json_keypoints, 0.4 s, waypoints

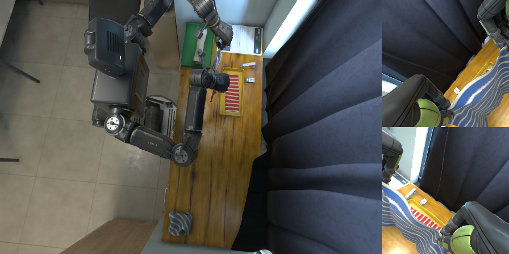R 461 33 1078, -6 22 -97, 98 18 -2, 0, tips 15 41 125, 18 51 126, 4 48 125, -13 47 122, -27 49 110. L 469 213 1091, 2 4 -100, -96 29 -1, 0, tips 15 -39 125, 21 -50 126, 4 -47 125, -12 -47 122, -28 -49 109. Base. Camera 367 -360 1922, -2 20 -98, 100 8 0
{"right": {"points": [468.5, 6.7, 1194.7, 451.4, 31.2, 1078.1, 471.1, 34.9, 1077.7], "thumb": [14.8, 41.0, 125.3], "index": [18.3, 51.1, 125.6], "middle": [3.8, 47.7, 124.7], "ring": [-12.7, 46.7, 121.8], "little": [-27.1, 49.3, 109.5]}, "left": {"points": [466.0, 207.6, 1211.1, 459.5, 215.6, 1091.1, 478.6, 209.8, 1091.4], "thumb": [14.5, -39.2, 125.2], "index": [20.5, -50.1, 125.5], "middle": [4.1, -46.7, 125.2], "ring": [-12.0, -47.4, 122.0], "little": [-27.9, -49.3, 108.9]}, "base": [0.0, 0.0, 0.000]}

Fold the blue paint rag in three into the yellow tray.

{"right": {"points": [467.4, 9.8, 1200.7, 454.0, 27.9, 1082.4, 474.1, 31.0, 1082.4], "thumb": [17.0, 65.9, 115.1], "index": [19.4, 36.2, 119.8], "middle": [4.6, 42.9, 122.6]}, "left": {"points": [469.0, 209.7, 1207.1, 461.0, 216.1, 1087.1, 480.6, 212.0, 1087.3], "thumb": [17.5, -64.3, 114.8], "index": [19.4, -35.7, 119.7], "middle": [4.6, -41.5, 122.3], "little": [-27.8, -49.2, 108.9]}, "base": [0.1, 0.0, 0.000]}
